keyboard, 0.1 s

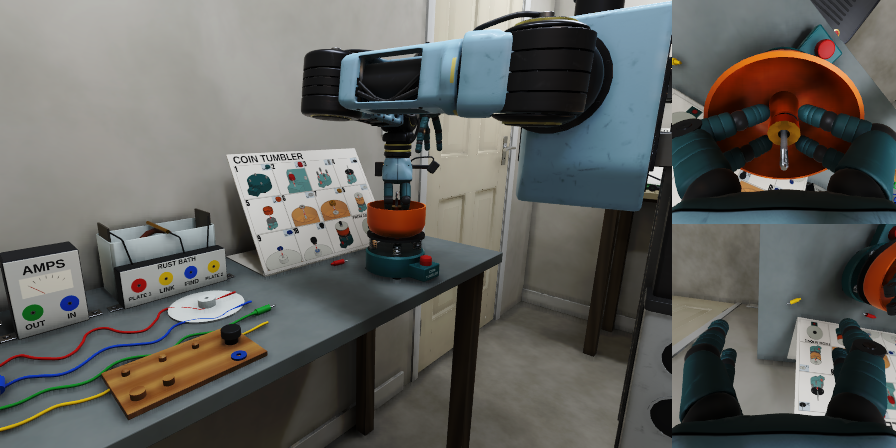R 239 49 1101, 0 100 0, -62 0 -79, 112, tips 19 -66 131, 19 66 131, -19 66 131, -19 -66 131. L 136 194 881, 0 100 0, -12 0 -99, 23, tips 19 20 109, 19 -20 109, -19 -20 109, -19 20 109. Base. Camera 321, 0 23 97, 100 1 0

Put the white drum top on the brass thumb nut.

L> r13 z3 thumb 0 3 0 index 0 -3 0 middle 0 -2 0 ring 0 2 0
